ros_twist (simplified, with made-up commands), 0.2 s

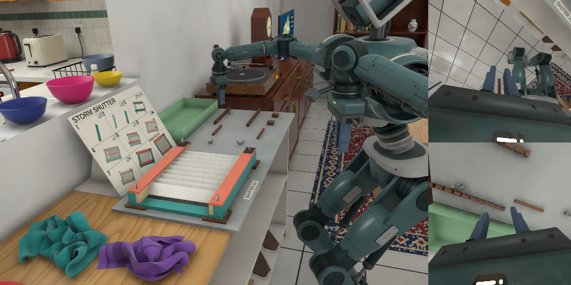R 459 -547 125, 0 -1 -100, -15 99 -1, 46. L 254 330 253, 0 0 -100, -8 -100 0, 18. Base. Camera 604 1111 616, -6 -92 -39, -100 8 -5

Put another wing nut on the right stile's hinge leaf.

right_twist: {linear: {x: 0.000, y: 0.000, z: 0.000}, angular: {x: 0.00, y: 0.00, z: 0.00}}
right_gripper: {position: 0.046}
left_twist: {linear: {x: 0.000, y: 0.000, z: 0.000}, angular: {x: 0.00, y: 0.00, z: 0.00}}
left_gripper: {position: 0.018}
cmd_vel: {linear: {x: -0.059, y: 0.061}, angular: {z: -0.01}}
